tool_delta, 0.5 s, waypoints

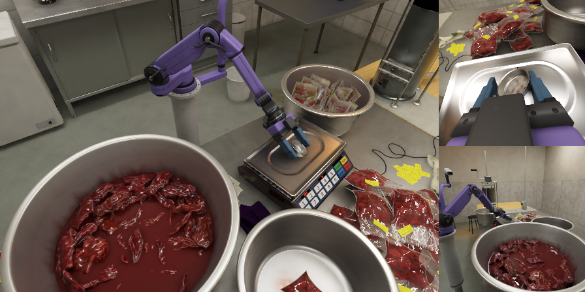R 274 702 647, 58 56 -59, -71 0 -70, 69. Camera 834, 0 73 69, 100 0 0

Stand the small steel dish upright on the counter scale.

R505501496500500500525
